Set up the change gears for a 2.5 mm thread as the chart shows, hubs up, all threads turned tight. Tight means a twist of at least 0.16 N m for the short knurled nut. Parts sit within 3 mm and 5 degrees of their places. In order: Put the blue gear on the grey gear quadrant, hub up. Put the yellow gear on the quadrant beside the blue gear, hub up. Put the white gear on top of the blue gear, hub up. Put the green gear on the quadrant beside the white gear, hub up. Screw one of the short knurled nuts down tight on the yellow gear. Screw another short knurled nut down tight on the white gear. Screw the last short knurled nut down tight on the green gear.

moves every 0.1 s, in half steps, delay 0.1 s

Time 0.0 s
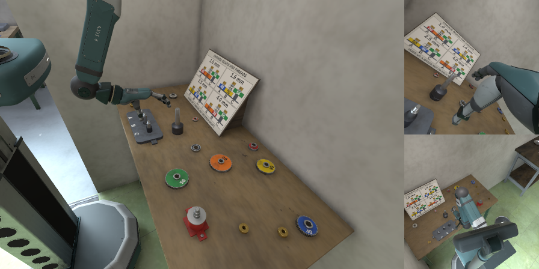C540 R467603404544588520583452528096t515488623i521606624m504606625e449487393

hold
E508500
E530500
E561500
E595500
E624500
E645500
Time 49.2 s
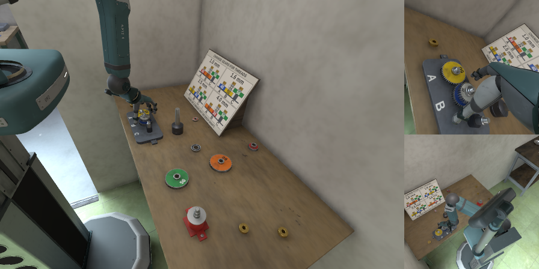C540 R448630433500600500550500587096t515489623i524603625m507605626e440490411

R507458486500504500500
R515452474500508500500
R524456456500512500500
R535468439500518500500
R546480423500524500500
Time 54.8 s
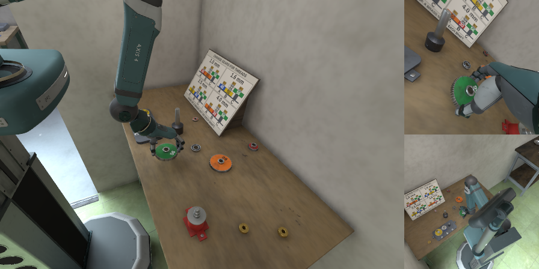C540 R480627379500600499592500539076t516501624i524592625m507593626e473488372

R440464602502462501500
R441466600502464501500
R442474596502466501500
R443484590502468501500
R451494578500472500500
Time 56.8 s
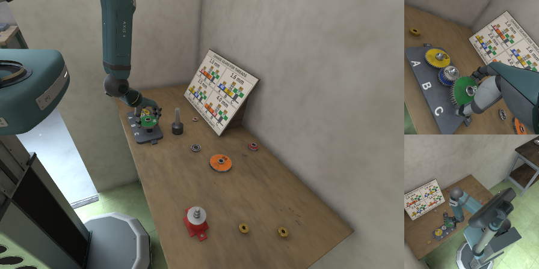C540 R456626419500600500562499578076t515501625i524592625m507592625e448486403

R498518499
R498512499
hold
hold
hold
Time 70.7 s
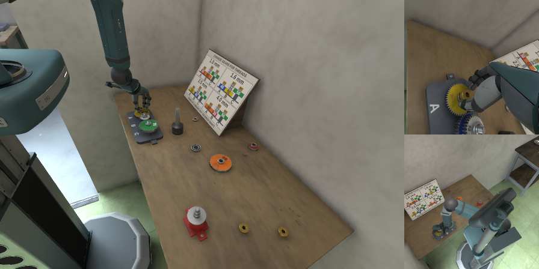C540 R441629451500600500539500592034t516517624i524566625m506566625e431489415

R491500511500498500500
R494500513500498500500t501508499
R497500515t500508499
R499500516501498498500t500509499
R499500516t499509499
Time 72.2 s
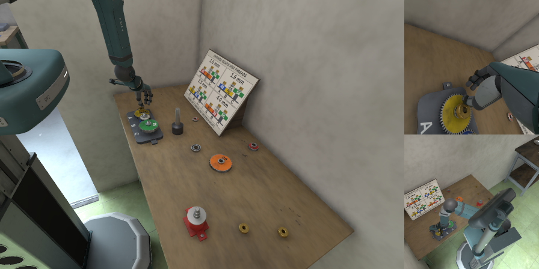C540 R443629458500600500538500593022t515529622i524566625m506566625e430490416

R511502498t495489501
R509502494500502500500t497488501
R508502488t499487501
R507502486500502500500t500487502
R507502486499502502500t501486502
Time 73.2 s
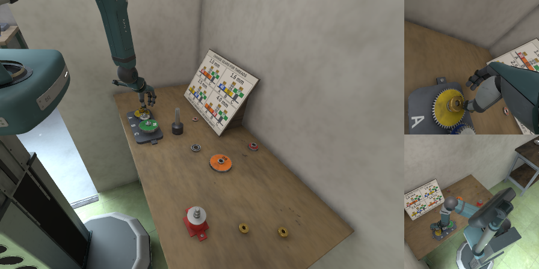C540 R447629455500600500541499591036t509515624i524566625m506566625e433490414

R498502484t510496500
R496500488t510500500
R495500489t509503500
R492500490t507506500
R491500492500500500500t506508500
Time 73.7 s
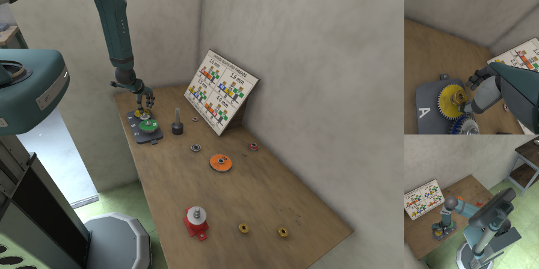C540 R446630452500600500541499591042t516509624i524566625m506566625e433489414

R490500493t504509499
R491500496500498500500t503509499
R490500501t502509499
R489500502500498500500t501508499
R488500504500498500500t501509499
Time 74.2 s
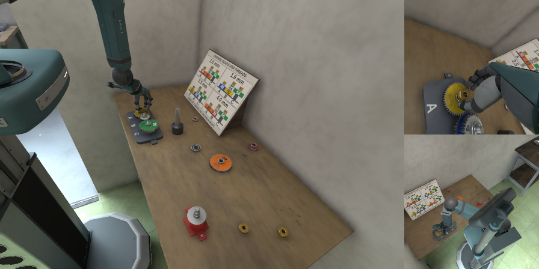C540 R443630451500600500540500592036t518515624i524566625m506566625e432489415

R488498504500498500500
R491498506500498500500t501509500
R493500510500498500500
R494500513500498500500
R495500516500498500500t500508499
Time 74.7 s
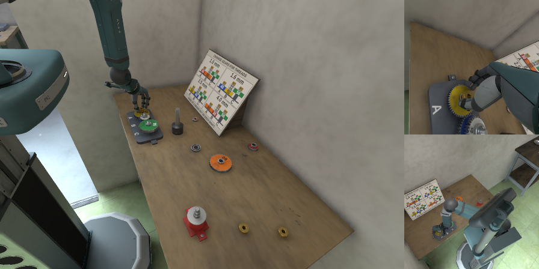C540 R440630451500600500538500593034t517517624i524566625m506566625e430489416

R495498516500498500500
R497498515501498498500t499509499
R502500516t498509499
R505500515t497509499
R506500516500500500500t495508498
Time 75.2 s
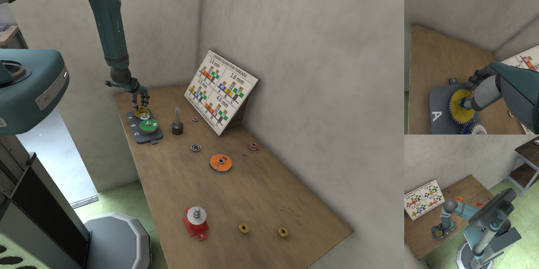C540 R439630454500600500536500593032t520519625i524566625m506566625e429490416

R506500516t494508498
R508500513t493506499
R509500508t492503499
R511500505500500500500t490501499
R512500503500502500500t489498500
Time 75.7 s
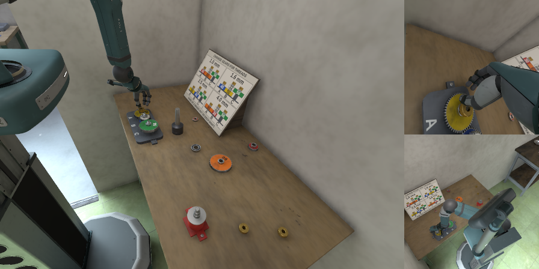C540 R441630457500600500537500593024t520527623i524566625m506567625e429490416

R512498503t489495500
R509500501t491493501
R509502497500502500500t493491501
R510502492t496490501
R509502489500502500500t498489501
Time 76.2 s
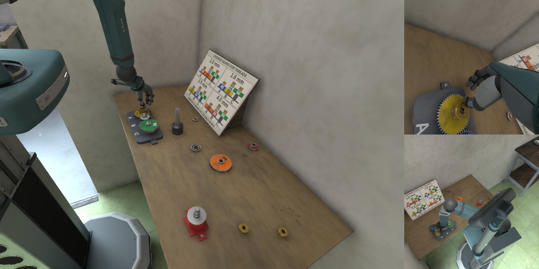C540 R444629458500600501539500592024t511527623i524566625m506567625e430490416

R509504489500502500500t499488501
R508504488t501487501
R504504486499502502500t502487501
R502504482499502502500t503487501
R500502481t504487501
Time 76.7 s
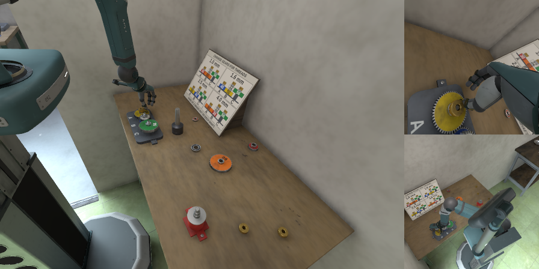C540 R447629457500600500541500591028t510523623i524566625m506567625e432490415

R502502479500502500500t505486502
R500502481t507486502
R498502482t509488501
R495504485t509494500
R494502487t510498500
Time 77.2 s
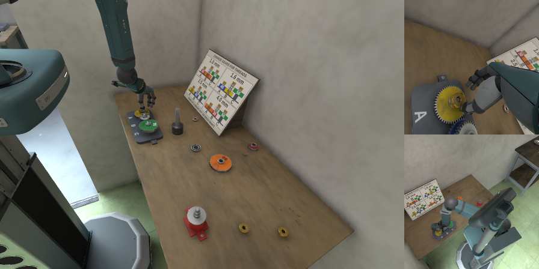C540 R447630453500600500541500591041t512510624i524566625m506567625e433490414

R494500487t509502500
R495500489t507506500
R494500491t504508500
R492500495500498500500t502509500
R491500496t500509500
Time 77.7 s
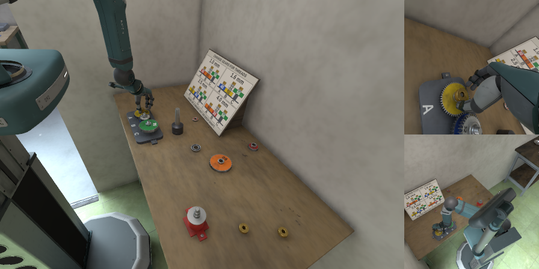C540 R445630451500600500541500591039t520512624i524566625m506567625e433490414

R489500498500498500500t500508500
R488500500500498500500t500508500
R488500500500498500500t500508499
R489500502500498500500
R491500506500498500500t501507499
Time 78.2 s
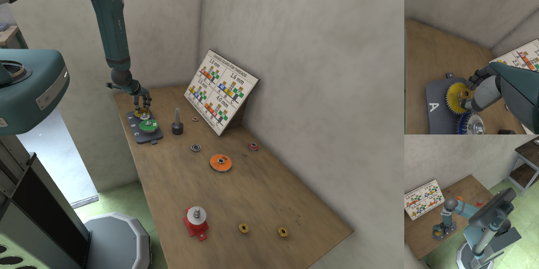C540 R442630450500600500539500592033t516518624i524566625m506567625e431490415

R492500509500498500500
R491500511500498500500t501506499
R491500511500498500500t501506499
R492500512500496500500
R496500514t500506499
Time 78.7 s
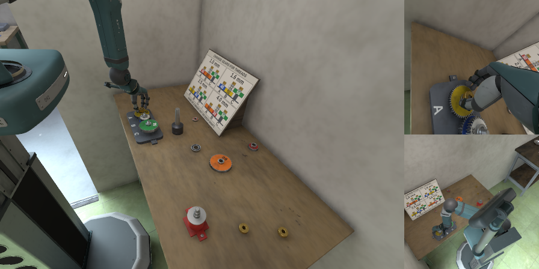C540 R439630452500600500537500593032t517519624i524566625m506567625e430490416

R497500515
R500500514t499507499
R502500516t498506499
R502498516500498500500t497506499
R503500514499496497500
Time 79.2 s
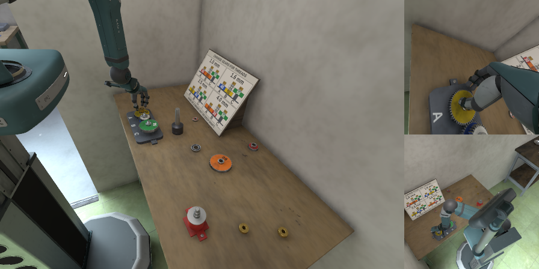C540 R439630455500600500536500593031t519520624i524566625m506567625e428490416

R506500513501494496500t495505499
R507500512499494494500
R509500511499492494500t493504499
R508500510497492493500t492502500
R509500508497490493500t490502500
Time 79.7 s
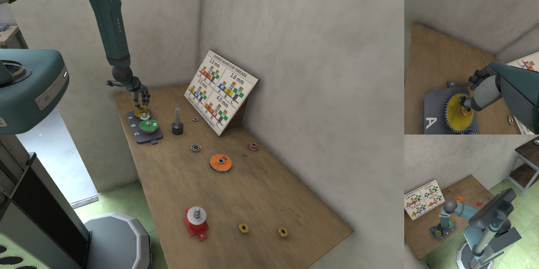C540 R440630457504600499531500595030t522522624i524566625m506567625e428490417

R512500508497490493500t488502499
R514500504498492492500t485503499
R516502501500492493500
R514502500498490492500t482503499
R503500499500500500500t478503499 B500500500
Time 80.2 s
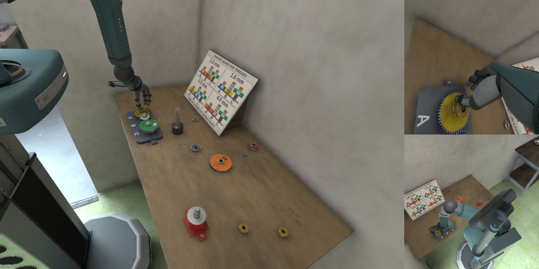C540 R442630458509600498526500597031t531520624i524566625m506567625e429490416

Rt470503498
R496502499501500503500t470500498
Rt480495498
Rt491495499
Rt508496502i500504500m500503500
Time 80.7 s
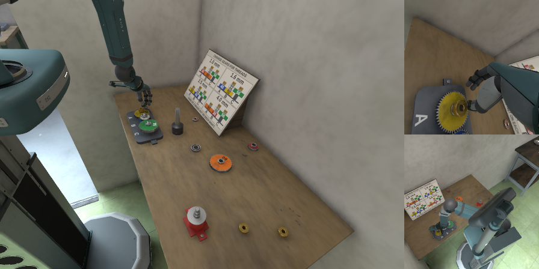C540 R443630458508600498527500596027t499524621i524566625m506567625e429490416

R500500500500500500500t515499503
R508500498502508504500t518500503m500503500
R518502495502516508500t519500503
R526504493502522511500t517498502
R529504493503522509500t513496502
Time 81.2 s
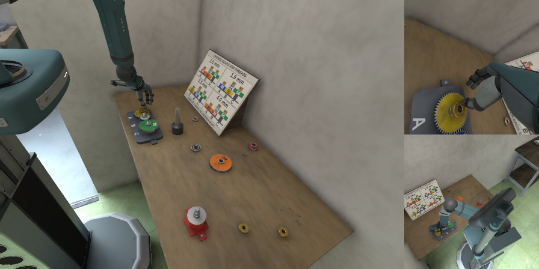C540 R445630458504600498533500594029t512526623i524569625m506570625e430490416

R523504491503516507500t509496501
Rt505496501
Rt501496501
R501502498t498495501
Rt497495500
Rt496495500
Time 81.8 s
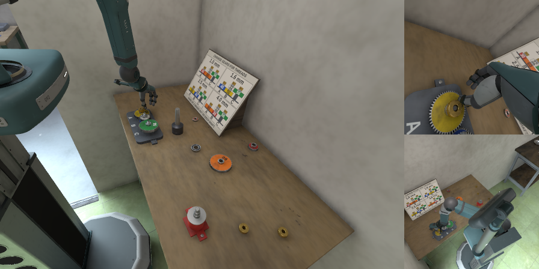C540 R448630458500600500541500591031t522523625i524570625m506570625e433490415

R502502494t495495500
R505502482499492494500t495495500
R505502467495484485500t495495500
R496502459495476482500t496495500
R484500463496472481500t498500500
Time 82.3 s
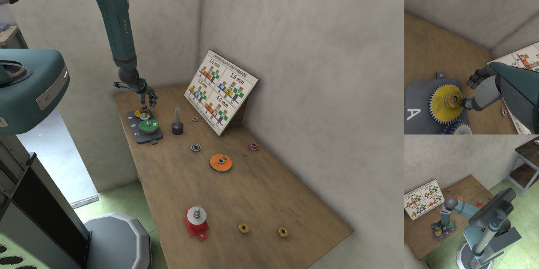C540 R449630453506600498534500594035t516519624i524570625m506570625e434490414

R476500475497474483500t500503500
R475500483496478488500t501504500
R476500489497482491500i500501500
R478500490498482489500t500502500
R480502494499480487500
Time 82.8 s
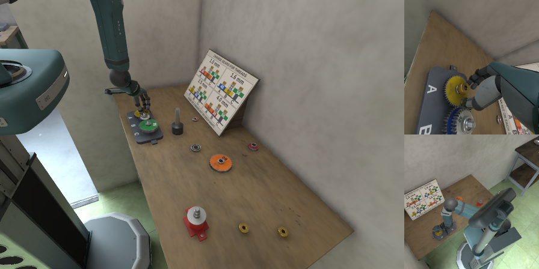C540 R444630448520598498514500599033t515522624i524570625m506570625e431490415

R482504498499480487500t500501500
R486504503499480487500
R487504501499482487500
R492502502501488491500
R496500499
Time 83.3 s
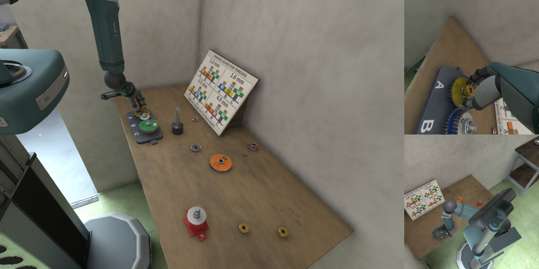C540 R440631448531595501497500600032t515523624i524571625m506570625e428491417

hold
hold
Rt500505500i500496500m500495500
R501498503498498499500t500504500m500498500
Rt501511497i499495499m500495498
R499500502500500500500t502525492i498488497m499488496
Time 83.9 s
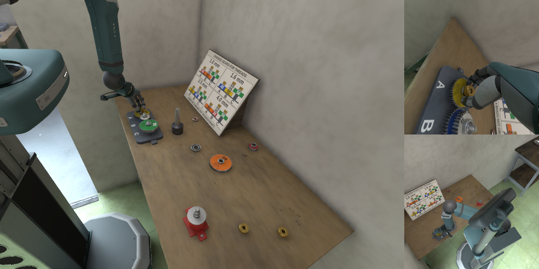C540 R440631448532595502496500600026t515526624i524568625m506567625e428491417

R500500500t504537484i497482494m499482493
R500500500501502503500t505538482i498481493m499482492
R502498501501512510500t505538482
R503498502501522517500m499482492
R505498503500528522500t506538482
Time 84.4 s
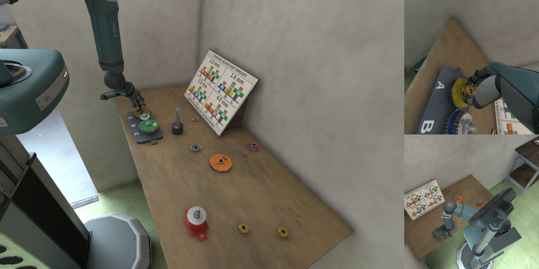C540 R440631448529596501499500600019t514530624i524564624m506564624e428491417

R505498503502530523500
R506498502505530522500
R506498502506530520500
R506498502506530520500t510538481
R507498500506532520500
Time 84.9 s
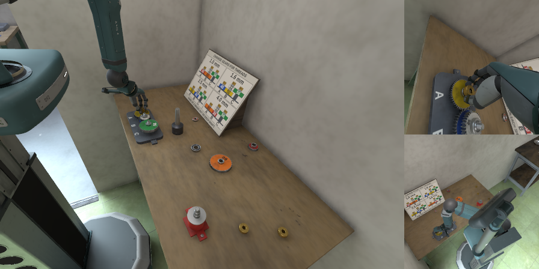C540 R440631448511599498524500597017t510531623i525563624m504563624e430490416

R507498500508532520500t513538481
R506498499508532520500
R506498499510532518500t515537481i495482493
R506498499511530519500
R506500499512530518500
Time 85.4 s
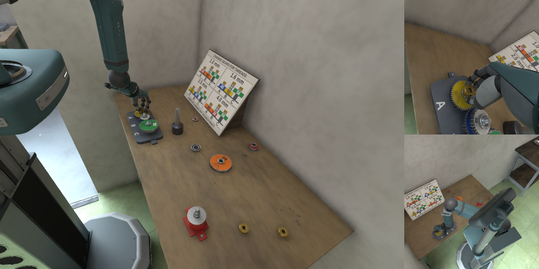C540 R440631448493600504549500587016t507532623i525563624m504563624e431491415

R506500499512530518500t517537482
R504500498508520513500
Rt519536481i497480492
hold
hold
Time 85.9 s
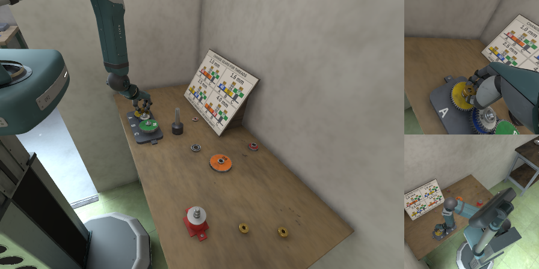C540 R440631448484598513564500577016t507532622i524564625m504563624e433492415

R499500502500500500500t520536481
hold
Ri495479491
hold
Rt513523492i496487496m501490496
R501498503502502501500t502504499i500498499m500498499
R503498502502504501500t500498500i501502500m500501500
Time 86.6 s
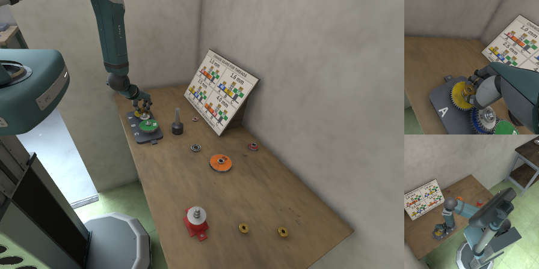C540 R440631448484598513563500578017t508532623i525565625m505563624e433492415

Rt501497500i501504500m499503500
Rt502491500i500508500m500508500
Rt506484501i499513500m501517501
R500500500t507485501i499509500m502511501
Rt505492501i499505500
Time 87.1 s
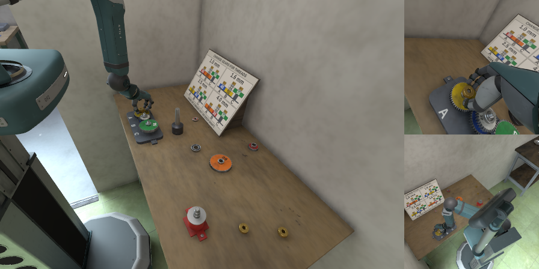C540 R441631448484598514564500577041t511519623i525575625m504575625e433492415

Rt502499500i499501500
Rt501502500m501500500
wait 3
R500498500
R500494500
R501482498498496499500
R502468494498494496500
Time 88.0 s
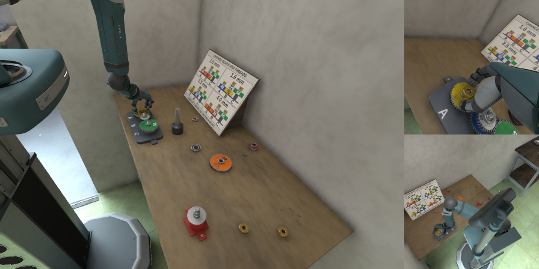C540 R441630448484598514564500577047t515516624i524578625m506578625e433491415

R506456487496494495500
R515450477496494492500
R528450458492496490500
R541458438491498489500
R553472423489500488500
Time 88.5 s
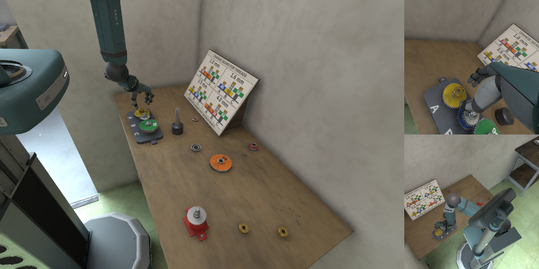C540 R444619443489599509560499580047t515516624i524578625m507578625e433480409

R562484414489504488500
R567492410489508488500
R571498408492514490500
R573504407494524494500
R573506407498530499500
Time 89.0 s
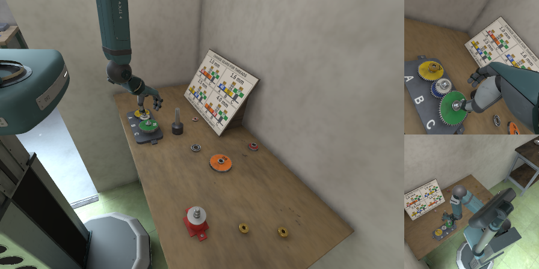C540 R459615421499600501565499576047t515516624i524578625m507578625e445475397

R575508408498534499500
R577510409500534500500
R578510410500534500500
R579510409498534499500
R581510410498532499500
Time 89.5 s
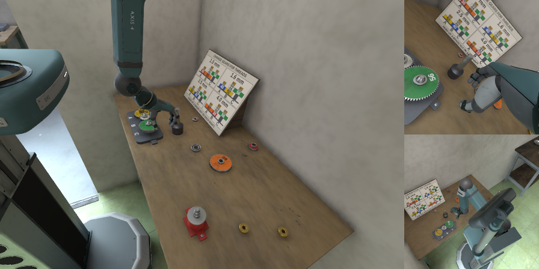C540 R478617399500600501584500555047t515516624i524578625m507578625e460477383

R581510410498532499500
R582510413500532500500
R582510413500530500500
R582510415498528499500
R582510415498526499500
